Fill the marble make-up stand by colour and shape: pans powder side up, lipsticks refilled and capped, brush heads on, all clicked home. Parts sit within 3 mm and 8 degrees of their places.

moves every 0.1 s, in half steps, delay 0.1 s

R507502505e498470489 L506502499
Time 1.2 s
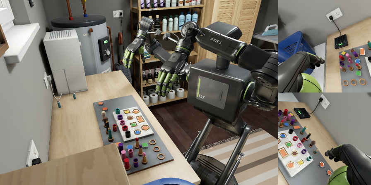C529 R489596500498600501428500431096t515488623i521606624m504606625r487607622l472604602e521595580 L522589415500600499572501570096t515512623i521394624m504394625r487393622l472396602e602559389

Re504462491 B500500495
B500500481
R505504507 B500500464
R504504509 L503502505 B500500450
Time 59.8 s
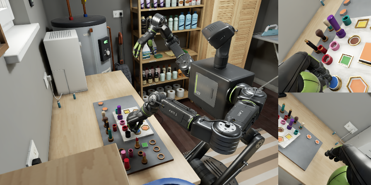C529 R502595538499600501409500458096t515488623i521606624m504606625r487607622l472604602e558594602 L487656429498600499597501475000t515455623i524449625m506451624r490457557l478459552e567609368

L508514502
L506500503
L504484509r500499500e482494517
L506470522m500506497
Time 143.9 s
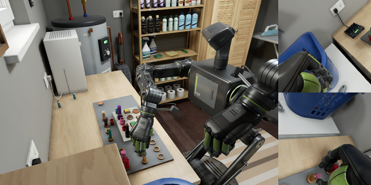C529 R497646389499600500453500412023t515528624i524566626m506566625r490540566l478539559e505603490 L542593335500600499597500524000t515459623i524451625m506450625r490459561l478460555e628593352

R505544505t500504500i500494500m500496500
R505534505
R505524505t500504500i500494499m500496500
Rt500503500i500494499m500495500
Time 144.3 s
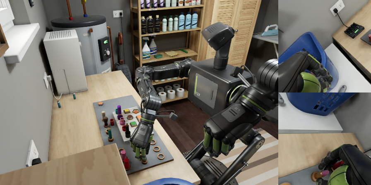C529 R497654389499600500453500412016t515531624i524561626m506563625r490540566l478539559e505607490 L542593336500600499597500524000t515459623i524451625m506450625r490459561l478460555e628593352

Rt500503500i500495500
R503500505t500503500m500495500
Rt500504500i500496500m500495500
Rt500499500i500494500m500498500
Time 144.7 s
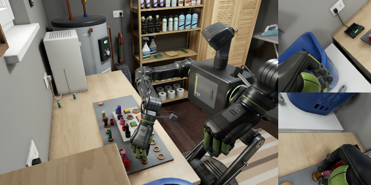C529 R497655389499600500453500412008t515534624i524556626m506558625r490540566l478539559e504607490 L542593336500600499597500524000t515459623i524451625m506450625r490459561l478460555e628593352

Rt500503499i499498499m500499499
R505498505t501510497i498497498m500496498r500501498l501500498
R505480505t501517495i498496498m500494497r500500497
R505454505t501512496i499496498m500495497l501500497
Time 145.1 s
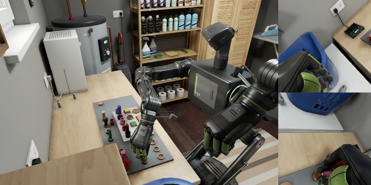C529 R497654390499600500453500412006t515535624i523554625m506557625r490540565l479539558e504607490 L542593336500600499597500524000t515459623i524451625m506450625r490459561l478460555e628593352

R505430505500502500500i499494498m499494497r500500497
R502414509500504500500r500500497l500500498
R492416529500504500500r500500497l500500498e507472495
R480428553t500510497i499495498r500500497l500501498e494478519
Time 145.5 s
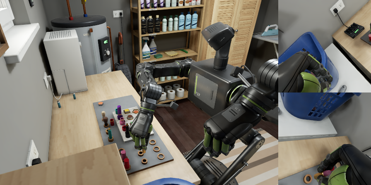C529 R497638390499600500451500413005t516536624i524554625m506558625r490540561l479539556e506601490 L542593335500600499597500524000t515459623i524451625m506450625r490459561l478460555e628593352

R469452575500504500500e482496539
R462478588r500501497l500501498e476512552
R459490594500504500500t501511496l500501498e476514563
R462492592t501512496i499495498m500493497
